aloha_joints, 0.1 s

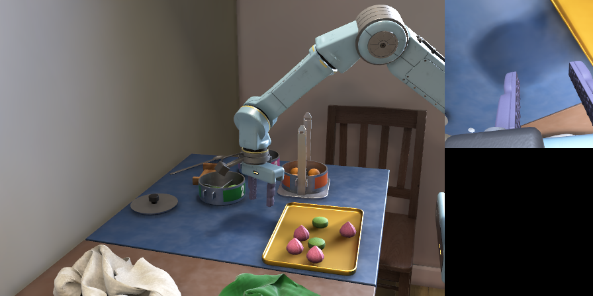R joints -29 46 -24 91 12 55 98, 612 145 73, 3 4 -100, -88 47 0, 47. Torso joints 464. Camera 290 1201 566, 34 -89 -32, -94 -34 -4
[-0.514, 0.796, -0.424, 1.593, 0.206, 0.956, 1.705, 0.65, 0.464]

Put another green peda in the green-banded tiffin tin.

[-0.590, 0.734, -0.404, 1.729, 0.214, 0.865, 1.690, 0.65, 0.464]
